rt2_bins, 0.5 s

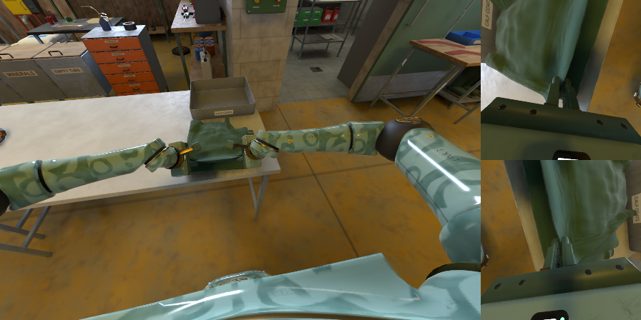R 544 -82 56, 49 30 -82, 86 0 51, 7. L 551 99 58, 48 -30 -83, -87 0 -50, 8. Base. Head -10 52. Camera 145 -13 556, 61 -11 -79, -17 -98 0

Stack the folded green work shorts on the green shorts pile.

0 121 129 126 127 129 130 245 122 128 127 128 128 128 237 128 128 128 128 128
